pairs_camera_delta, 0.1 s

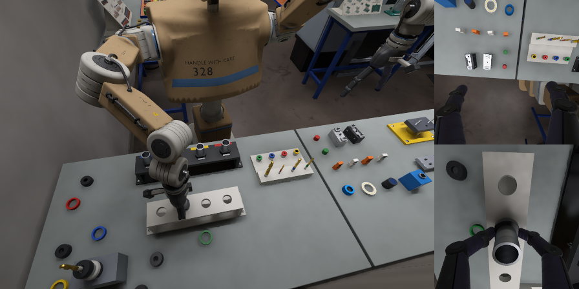R -112 192 623, -2 59 81, -18 -80 58, 31, tips 0 -24 145, 0 23 146. L 491 -186 651, -2 59 81, -95 24 -20, 126, tips 0 75 146, 0 -74 147. Base. Camera 738, 2 -59 -81

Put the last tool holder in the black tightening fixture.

R: position x=+1 y=-14 z=-19 rotation rx=+0.0 ry=+0.0 rz=+0.0 grip=-15 thumb thumb_x=+0 thumb_y=+26 thumb_z=-12 index index_x=+0 index_y=-39 index_z=-20 | L: position x=+0 y=+0 z=+0 | base forward=+0 left=+0 turn_left=+0.0
